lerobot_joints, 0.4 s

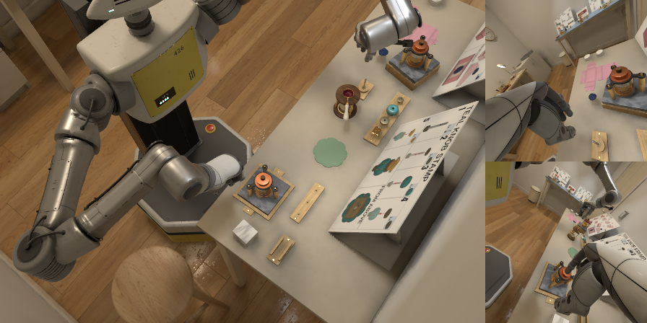R joints 68 70 -45 140 105 -63 -2, 446 -110 185, 0 0 -100, 6 100 0, 34, tips 13 16 134, 16 85 135, 7 47 80, -11 43 71. L joints 115 86 -123 102 -81 105 -21, 453 472 161, 0 0 -100, 68 -74 0, 18, tips 16 -33 135, 25 -68 135, 7 -68 135, -11 -43 72. Torso joints 607. Base. Camera 888 -371 1301, -36 26 -89, 71 70 -8
{"right_j1.pos": 68.2, "right_j2.pos": 70.0, "right_j3.pos": -45.3, "right_j4.pos": 139.7, "right_j5.pos": 105.0, "right_j6.pos": -63.1, "right_j7.pos": -1.6, "right_grip.pos": 33, "right_thumb_x.pos": 12.9, "right_thumb_y.pos": 15.9, "right_thumb_z.pos": 133.8, "right_index_x.pos": 16.3, "right_index_y.pos": 85.3, "right_index_z.pos": 135.5, "right_middle_x.pos": 7.1, "right_middle_y.pos": 46.6, "right_middle_z.pos": 80.1, "right_ring_x.pos": -10.6, "right_ring_y.pos": 43.4, "right_ring_z.pos": 70.9, "left_j1.pos": 114.8, "left_j2.pos": 86.2, "left_j3.pos": -122.7, "left_j4.pos": 101.9, "left_j5.pos": -81.0, "left_j6.pos": 105.4, "left_j7.pos": -21.3, "left_grip.pos": 18, "left_thumb_x.pos": 15.7, "left_thumb_y.pos": -33.3, "left_thumb_z.pos": 134.7, "left_index_x.pos": 25.5, "left_index_y.pos": -68.1, "left_index_z.pos": 135.5, "left_middle_x.pos": 6.6, "left_middle_y.pos": -67.7, "left_middle_z.pos": 134.9, "left_ring_x.pos": -11.0, "left_ring_y.pos": -43.4, "left_ring_z.pos": 71.6, "t1.pos": 607.0, "forward.pos": 0.0, "left.pos": 0.0, "turn_left.pos": 0.0}

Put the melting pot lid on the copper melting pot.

{"done": true}
